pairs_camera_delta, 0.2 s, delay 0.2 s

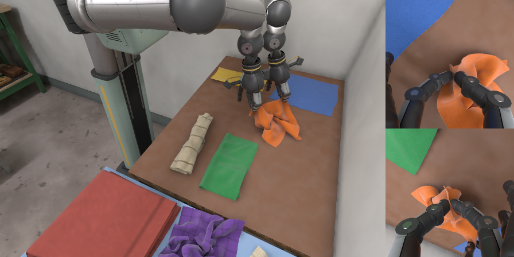R 220 -78 825, 21 75 63, -22 -59 78, 0, tips 0 -7 145, 23 78 145, 0 6 148, -23 78 145. L 354 -125 900, 35 74 57, 14 56 -82, 0, tips 0 15 145, 23 -80 144, 0 -2 147, -23 -90 139. Base. Camera 1429, -2 -71 -70

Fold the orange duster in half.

R: position x=+0 y=+1 z=+0 thumb thumb_x=+0 thumb_y=+12 thumb_z=-6 index index_x=+0 index_y=+0 index_z=+0 middle middle_x=+0 middle_y=-20 middle_z=-11 ring ring_x=+0 ring_y=+0 ring_z=+0 | L: position x=+1 y=+1 z=+1 rotation rx=-0.1 ry=-0.2 rz=+0.1 thumb thumb_x=+0 thumb_y=-7 thumb_z=-3 index index_x=+0 index_y=+0 index_z=+0 middle middle_x=+0 middle_y=+11 middle_z=-5 ring ring_x=+0 ring_y=+1 ring_z=+1 | base forward=-48 left=+0 turn_left=+0.0
